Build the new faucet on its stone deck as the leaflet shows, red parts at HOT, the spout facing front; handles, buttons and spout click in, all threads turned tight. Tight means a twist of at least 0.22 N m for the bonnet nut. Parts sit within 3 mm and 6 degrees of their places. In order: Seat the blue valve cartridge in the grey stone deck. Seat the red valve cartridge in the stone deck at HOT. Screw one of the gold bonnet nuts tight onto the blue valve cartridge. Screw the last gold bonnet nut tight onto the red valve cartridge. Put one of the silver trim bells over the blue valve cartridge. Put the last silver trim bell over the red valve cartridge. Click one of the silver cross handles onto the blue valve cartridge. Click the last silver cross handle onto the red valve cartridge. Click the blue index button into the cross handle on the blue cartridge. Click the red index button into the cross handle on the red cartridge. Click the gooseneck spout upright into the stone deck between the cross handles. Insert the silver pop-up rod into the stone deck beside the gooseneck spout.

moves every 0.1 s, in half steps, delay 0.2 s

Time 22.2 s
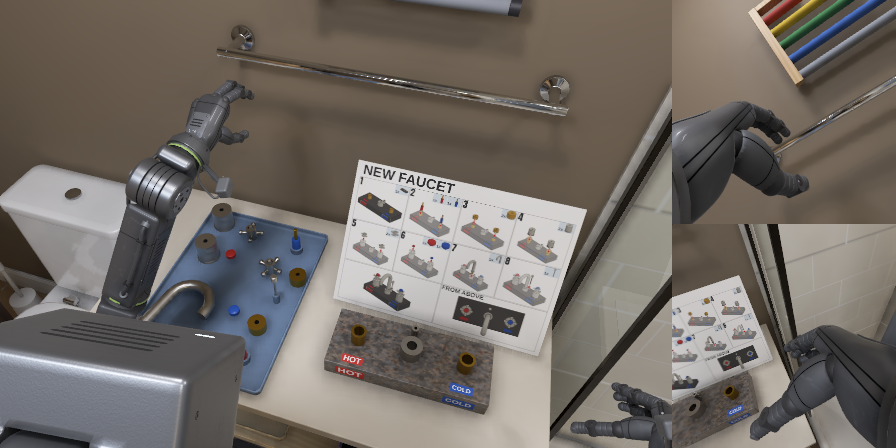C546 R585654317448565555581518556081t513490603i518589604m503590605r489590602l476588586e581642207 L464618424544549575487587452049t513492605i520430606m505430605r492466556l482467550e408678352

L526570520495536535500
L522572519495534535500
L520572518497534536500
L519572517497534536500
L517572516497534536500
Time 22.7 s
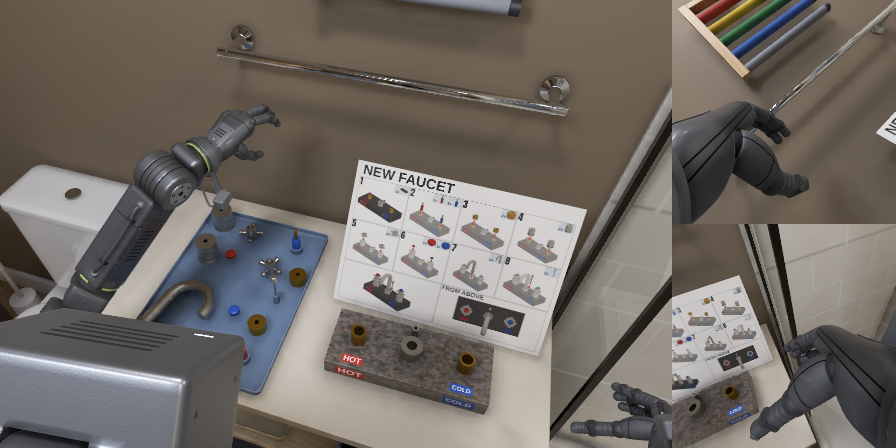C546 R585654317448565555581518556081t513490603i518589604m503590605r489590602l476588586e581642207 L471633428547562563454578457049t513492605i520430606m505430605r492466556l482467550e394669353

L515574516495534535500
L513574515494534537500
L513574515495534535500
L514574513495534535500
L514574513495534535500
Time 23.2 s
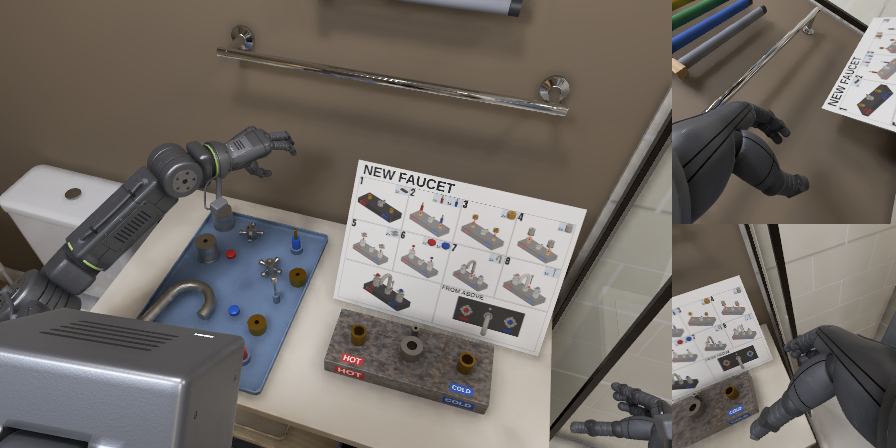C546 R585654317448565555581518556081t513490603i518589604m503590605r489590602l476588586e581642207 L475649432542575550427561470049t513492605i520430606m505430605r492466556l482467550e388658357

L512574512497534536500
L510574511497532536500
L510574511497532536500
L510574511497532536500
L509574509497534536500
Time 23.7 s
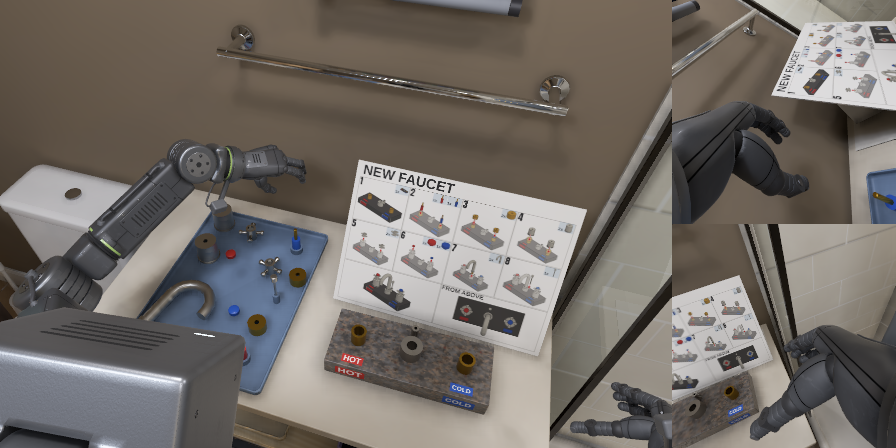C546 R585654317448566555581518556081t513490603i518589604m503590605r489590602l476588586e581642207 L478665435533586539409540489049t513492605i520430606m505430605r492466556l482467550e396657362

L509574509496534538500
L507576508496534538500
L507574510497532536500
L504572506498526530500
L503564503499520522500
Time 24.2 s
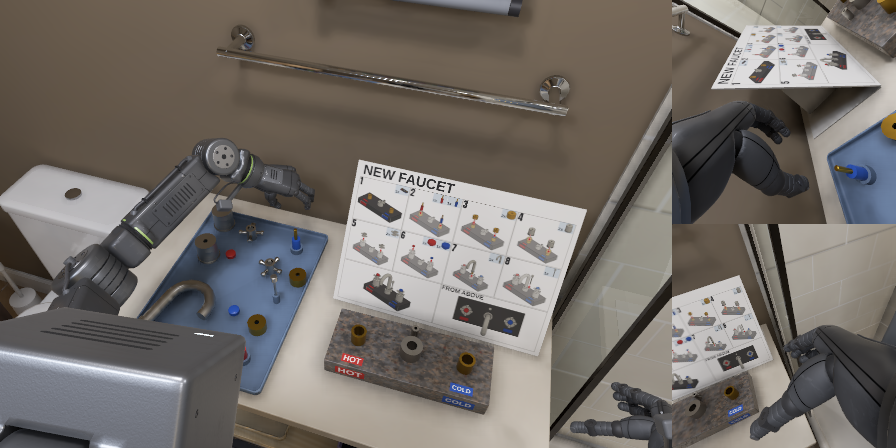C546 R585654317448566555581518556081t513490603i518589604m503590605r489590602l476588586e581641207 L479682437517594531402514511049t513492605i520430606m505430605r492466556l482467550e409655367

L500546500
hold
hold
hold
hold
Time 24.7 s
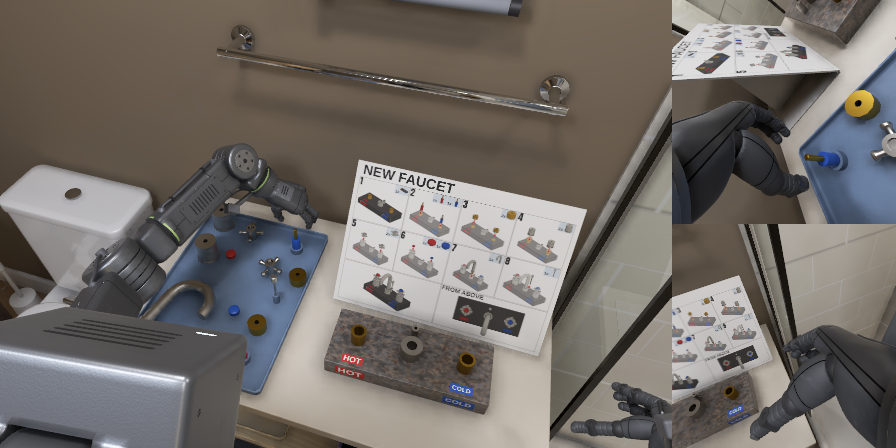C546 R586654317448565555581518556081t513490603i518589604m503590605r489590602l476588586e581641207 L480694438507596528403500525049t513492605i520430606m505430605r492466556l482467550e419654369

hold
hold
hold
L497496497
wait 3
L501530498499500502500t500497500i500502500m500503500
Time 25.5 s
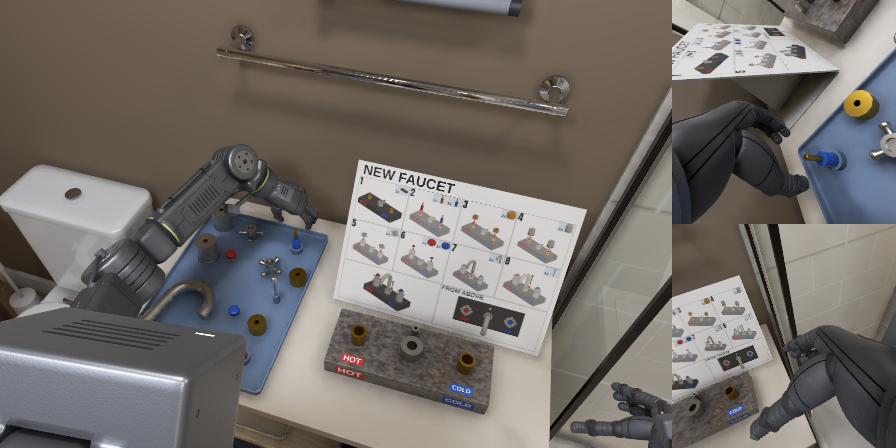C546 R585654317448565555581518556081t513490603i518589604m503590605r489590602l476588586e581641207 L480694438507596528403500524049t513492605i520430606m505430605r492466556l482467550e418655369

L503560499499498502500t500491500i500508500m500508500
L503578499t500490500i500510500m500505500
L500570500t500496500i500505500m500505500
L499552497t500496500i500504500m500504500
L497532497t500496499i500503499m500504499
L497516497t500499500i500502500m500502500
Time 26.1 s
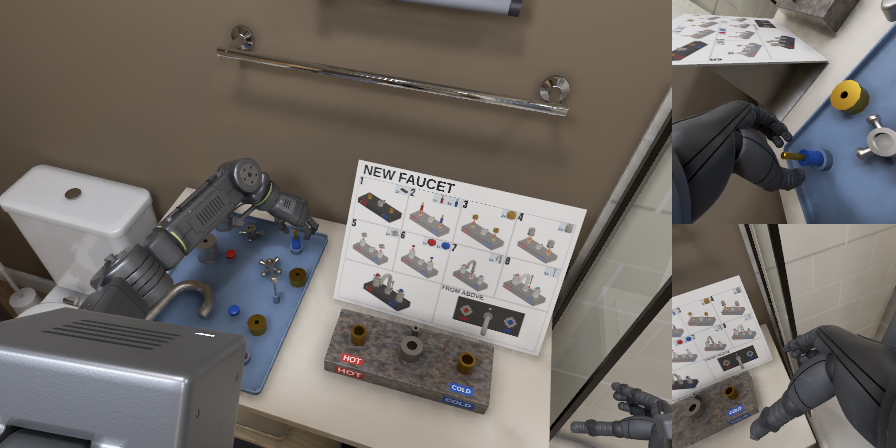C546 R586654317448565555581518556081t513490603i518589604m503590605r489590602l476588586e581641207 L480704438506596528403500524034t513483605i520438606m505436605r492466556l482467550e422658368

Lt500496499i500503499m500502499
Lt500491498i500505499m500505499r500500498l500500498
Lt499500500i500499500m500500501r500501500l500501500
Lt500503501i500498501m500499501r500500501l500500501
Lt500505501r500500501l500500501
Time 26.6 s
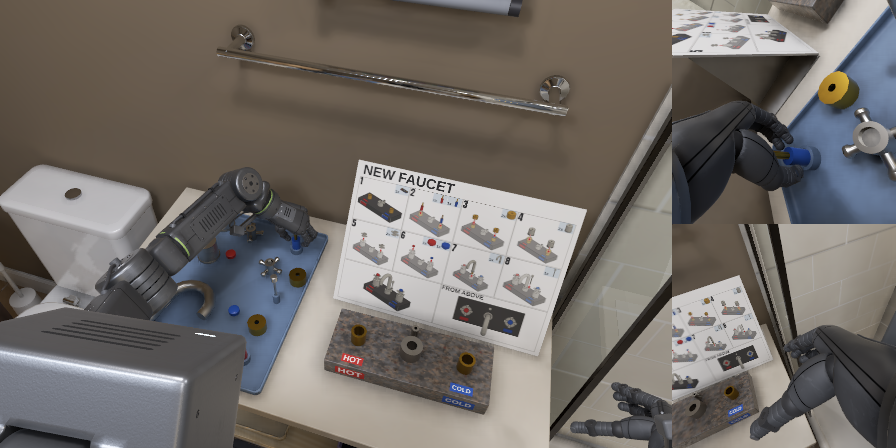C546 R585654317448565555581518556081t513490603i518589604m503590605r489590602l476588586e581641207 L480709438506596528403500524024t513478604i520442605m505441604r492466555l482467550e423659368

Lt500497500i500504500m500505500
Lt500495500i500506500
Lt500495500i500506500m500505500
Lt500496500i500505500m500505500
Lt500496500i500506500m500505500
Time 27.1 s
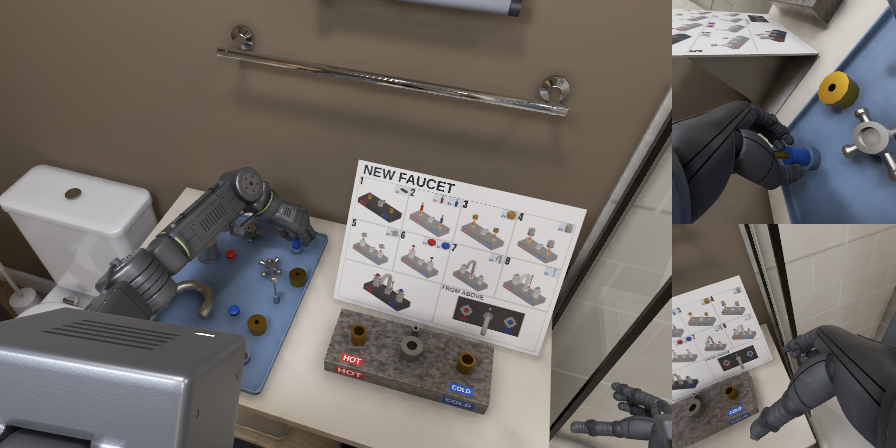C546 R585654317448565555581518556081t513490603i518589604m503590605r489590602l476588586e581641207 L480709438506596528403499524021t513478604i520444605m505444605r492466556l482467550e423659368

Lt500501500i500506500m500505500
Lt500499500i500502500m500501500
Lt501491497i499503498m500503498r500500499l501500499
Lt502483495i499505497m500505497r500500497l501500498
Lt502479493i498509496m500508496
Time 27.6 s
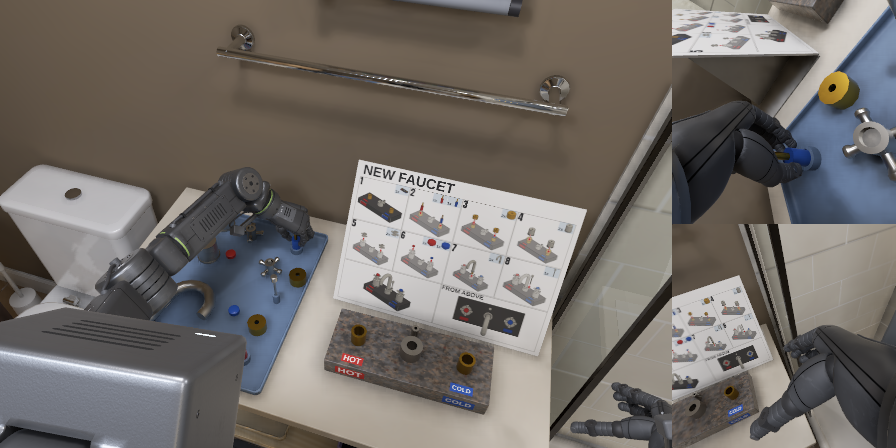C546 R585654317448565555581518556081t513490603i518589604m503590605r489590602l476588586e581641207 L480708438506596528403500524015t512477605i520450606m505450606r492466556l482467550e423659368

L499484497t502482494l501500498
L499454497500502500500r500500498l501500498
L507422490500504500500t501486495i499508497m499507497r500500498
L524398476500508500500t501488497i499507498m499505498r500500498l500500498
L544394456500512500500t501487496m499506497r500500498l500500498e479466512
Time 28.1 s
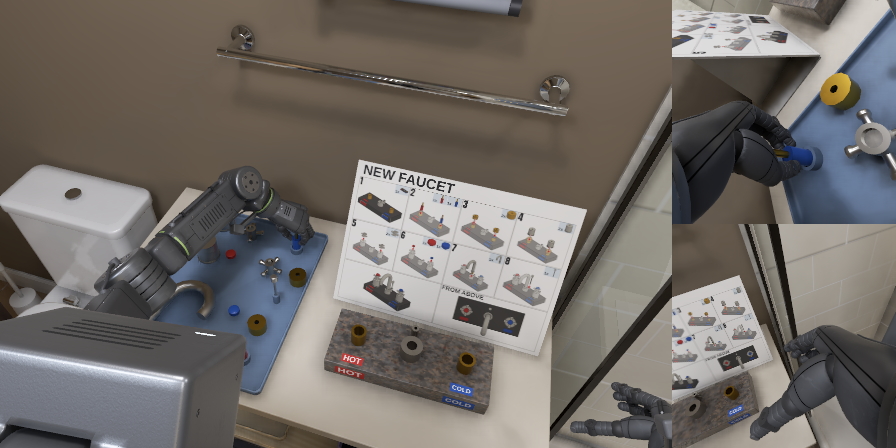C546 R585654317448565555581518556081t513490603i518589604m503590605r489590602l476588586e581641207 L480706438506596528403499524012t513474604i520449605m506450605r492466553l483467548e422658368

L566404436500516500500t502485495i498508497m500507497r500500498e486468511
L580424420500516500500t502484495i498510497r500500498l500500498e491468511
L592442408498518499500t502483494m500508497r500499498e507478510
L597456403498518499500l500499499
L600466400498518499500l500499499
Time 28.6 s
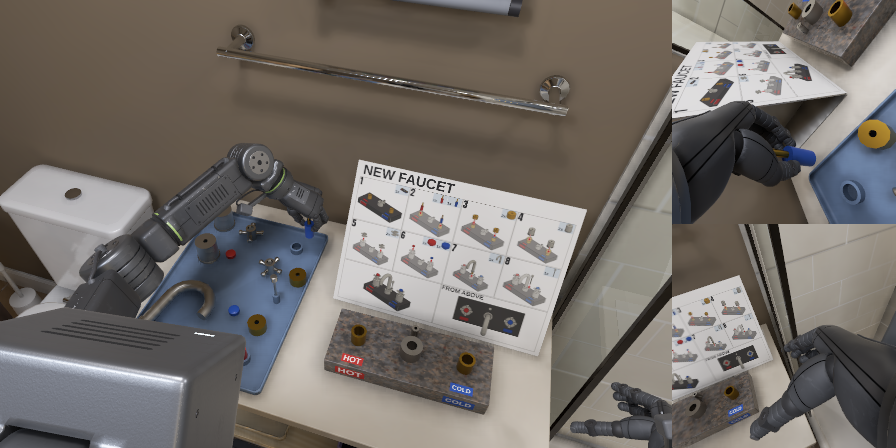C546 R585654317448565555581518556081t513490603i518589604m503590605r489590602l476588586e581641207 L490687429508596528405499532012t512474604i520449605m505450605r492467550l482467545e418653370

L602474401499516497500
L603480399499516497500t502486495i499508497m499506497r500499499l500499499e549502503
L603484399499516497500t502487496e550490505
L603488399498518499500m500506497
L602492401498518499500t502485495r499499499l500499500
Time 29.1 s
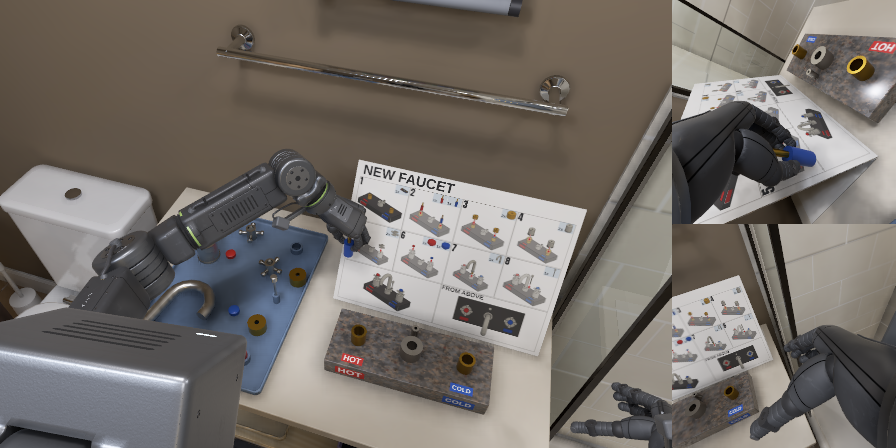C546 R586654317448565555581518556081t513490603i518589604m503590605r489590602l476588586e581641207 L510680409512596527409499542012t512474604i520449606m505450605r492466548l482466543e424652371

L602496401498518499500t502484495i498509497m500507497
L602498401500516500500
L600502400501516498500t502488497i498507498m500505498
L600506400501516498500
L600512400499516497500
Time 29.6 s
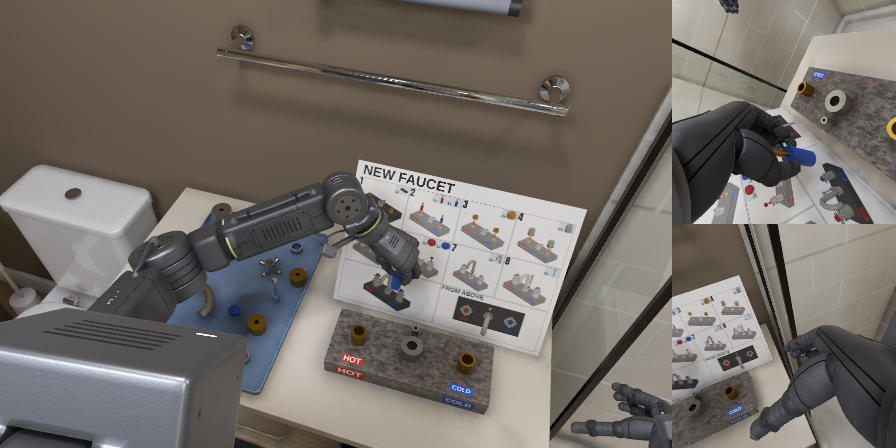C546 R586654317448565555581518556081t513490603i518589604m503590605r489590602l476588586e581641207 L532679388514596524415499553012t513474604i521449605m505450605r491464547l482465543e438651370

L599518402498516499500t502487496i498508497e594500468
L596526405500516500500t502485495i498509497m499506497
L580536420501514498500t502483494i498510497m499507497
L557546442501512498500t502482494
L530546468t502483494i499511496
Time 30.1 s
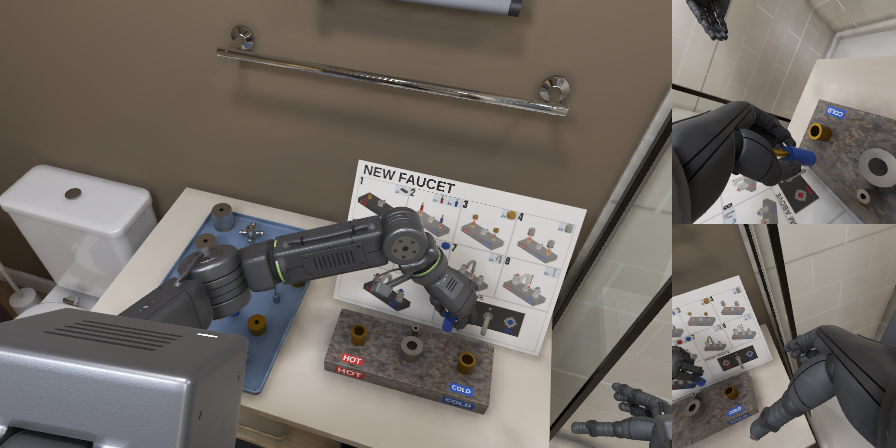C546 R586654317448565555581518556081t513490603i518589604m503590605r489590602l476588586e581641207 L553682367517596522422499563012t513474604i520449605m505450605r491464547l482465543e456652364

L511530485
L500514496
hold
hold
hold
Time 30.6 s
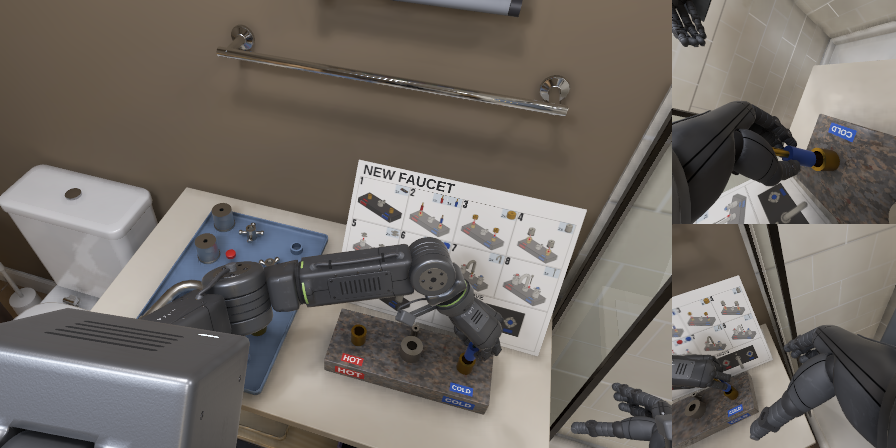C546 R586654317448565555581518556081t513490603i518589604m503590605r489590602l476588586e581641207 L561690359519596521426500567011t512474604i521449605m504450605r491464547l482465543e464654359

hold
hold
L496498500
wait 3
L496498500496500500500
L495498502488500503500
L494500504483500503500
L497504503
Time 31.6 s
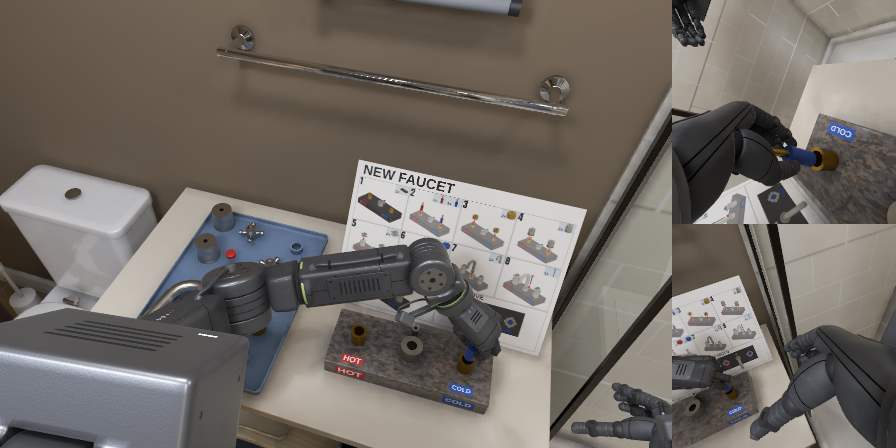C546 R586654317448565555581518556081t513490603i518589604m503590605r489590602l476588586e581641207 L561690360519596521426500567011t512474604i521449605m504450605r491464547l482465543e463655359

L495508502
L496512500
L496512498
L496514498
L498514499
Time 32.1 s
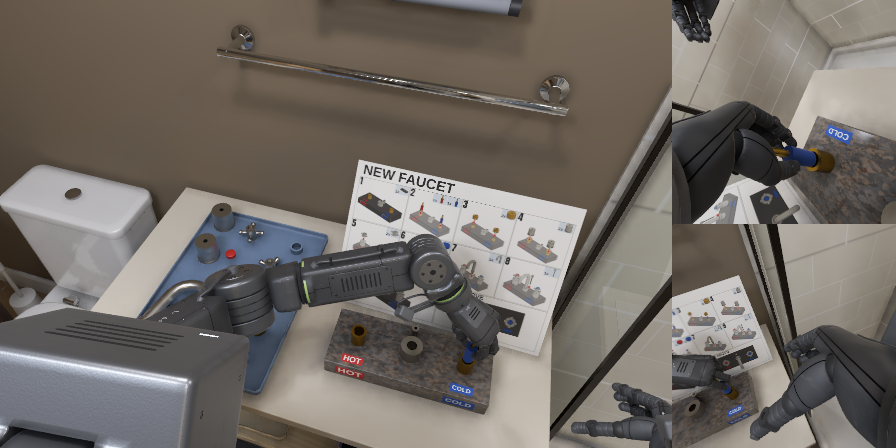C546 R586654317448565555581518556081t513490603i518589604m503590605r489590602l476588586e581641207 L560691360517598514425504567011t512474604i521449605m504450605r491464547l482465543e464655359

L498514499
L496514498t503483494i497511496
L496512498
L496512500
L497512501
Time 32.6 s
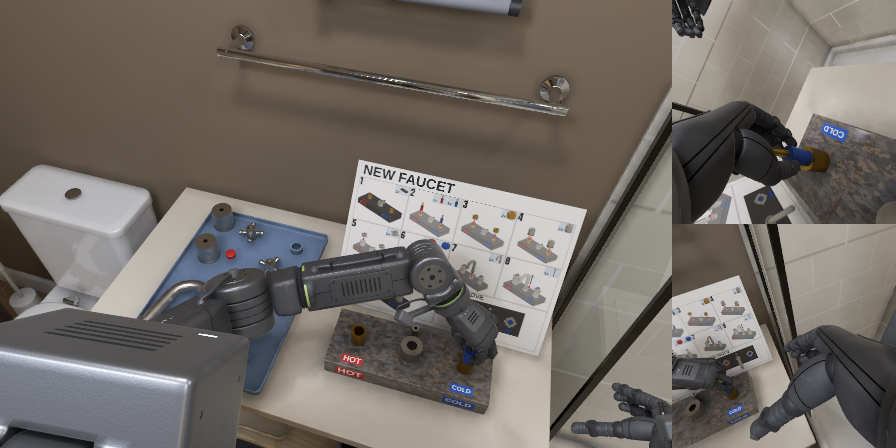C546 R586654317448565555581518556081t513490603i518589604m503590605r489590602l476588586e581641207 L560694360517598514425504567011t512474604i521449605m504450605r491464547l482465543e464656358

L498514499
L496514498
L496514498
L496512498
L496512498
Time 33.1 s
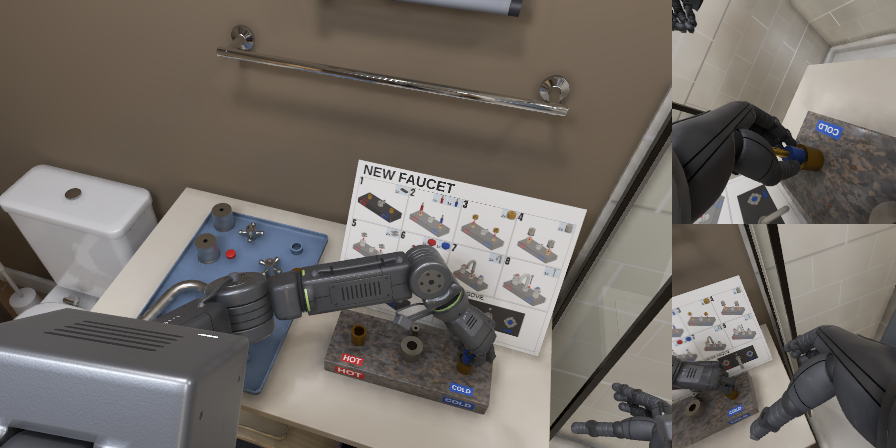C546 R586654317448565555581518556081t513490603i518589604m503590605r489590602l476588586e581641207 L560697360517598514425504567011t512474604i520449606m504450605r491464547l482465543e464658357

L496498498
hold
L497498501
hold
hold
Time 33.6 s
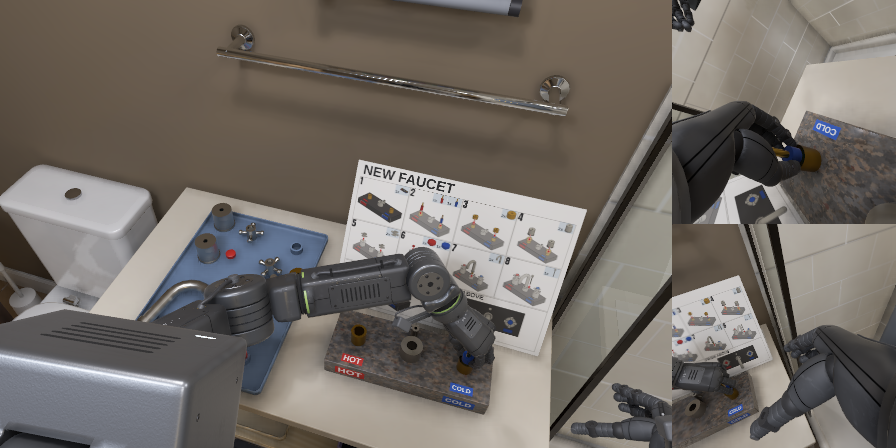C546 R586654317448565555581518556081t513490603i518589604m503590605r489590602l476588586e581641207 L560698360517598514425504567011t512474604i520449605m504451605r491464547l482465543e464658357

hold
Lt503488496i498508497m500504498
Lt501496499i499502499m500501499
L497496501t500501500i500499500m500499500
Lt500501500i500499500m500499500
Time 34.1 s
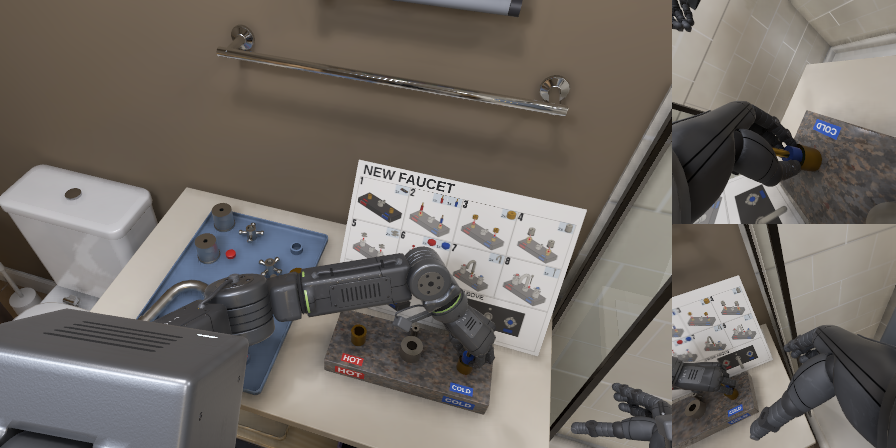C546 R586654317448565555581518556081t513490603i518589604m503590605r489590602l476588586e581641207 L560698360517598514425504567012t513474604i520449605m504451605r491464547l482465543e464658357

Lt500502500i500499500m500498500
L496498498t500502500i500498500m500497500
Lt500506500i500493500m500493500r500500501l500500501
Lt500511500i500488500m500488500r500500503l500502502
Lt500515500i500485500m501484500r500501503l501502505
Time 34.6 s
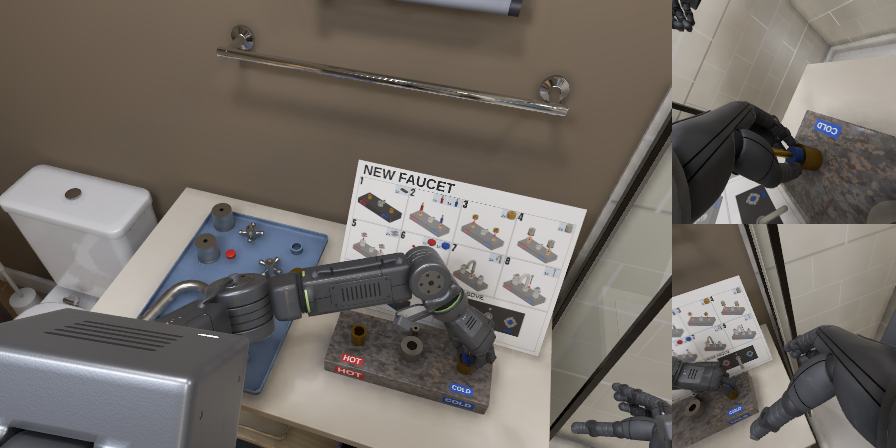C546 R586654317448565555581518556081t513490603i518589604m503590605r489590602l476588586e581641207 L560698360517598514425504567018t513477604i520446606m504447605r491464547l482465543e464658357

Lt500511500r500502505l500501503
Lt500506500r500501503
Lr500499503l500500501
Lr500500502l501500501
Li499500500l501500501
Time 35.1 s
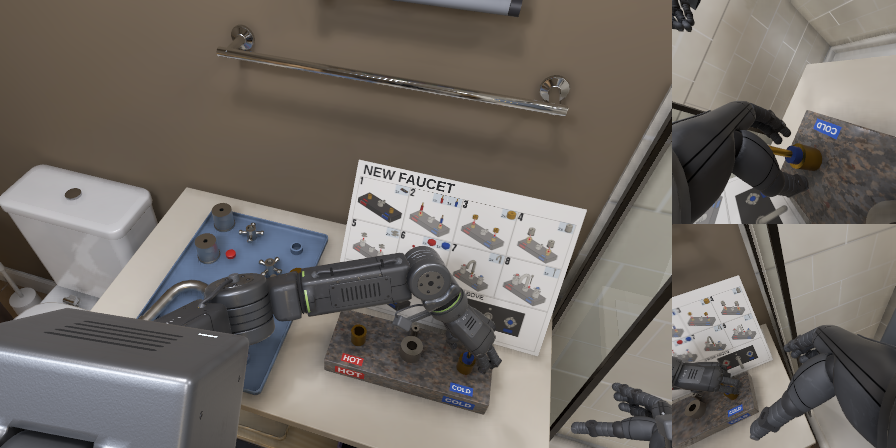C546 R586654317448565555581518556081t513490603i518589604m503590605r489590602l476588586e581641207 L560698360517598514425504567049t513492604i521430606m505430605r491466552l481466547e464658357

Lr500500501l500500501
Lr500500501l500500501
L496496498l500500501
hold
L496488498r500501501
L496464498l501500501
L488438492
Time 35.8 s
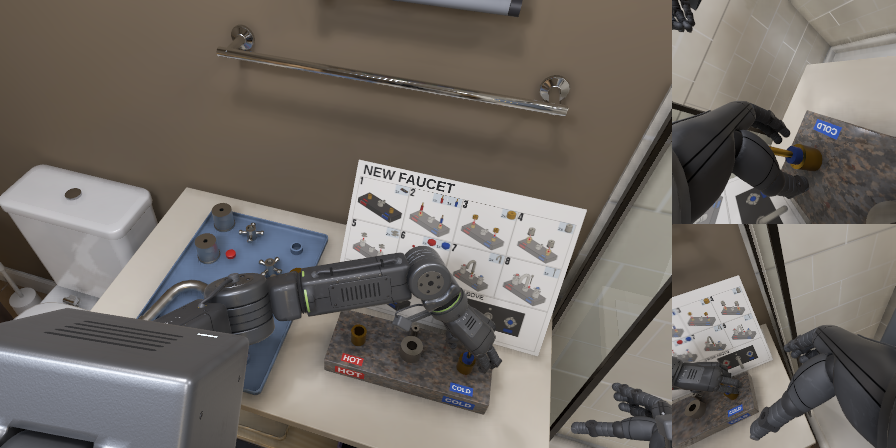C546 R586654317448565555581518556081t513490603i518589604m503590605r489590602l476588586e581641207 L560698360517598514425504567049t513492604i520430606m505430605r491466555l482466549e464658357

L454430479500498500500
L417438469l500501501
L383456471500496500500
L365470483502496501500
L357480495502496501500
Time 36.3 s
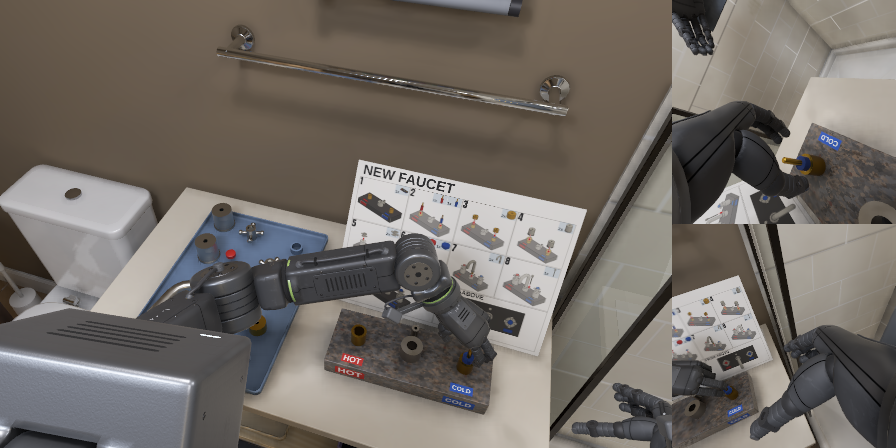C546 R586654317448565555581518556081t513490603i518589604m503590605r489590602l476588586e581641207 L553687357517597514425503566049t513492604i520430606m505430605r491467556l482467550e458657361

L354488502501496503500
L356492507499496502500e361496516
L355494511499496502500
L356496514501496503500
L354500517501496503500
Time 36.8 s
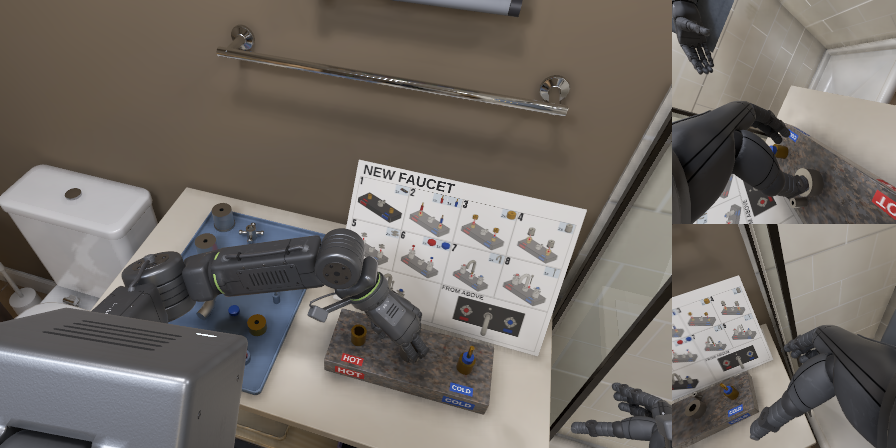C546 R586654317448565555581518556081t513490603i518589604m503590605r489590602l476588586e581641207 L524683357517597517423503563049t513492604i520430606m505430605r491467556l482467550e432659368

L355502520501496503500
L357504521502496501500
L359506522502496501500
L358510523502496501500
L358514523501496503500
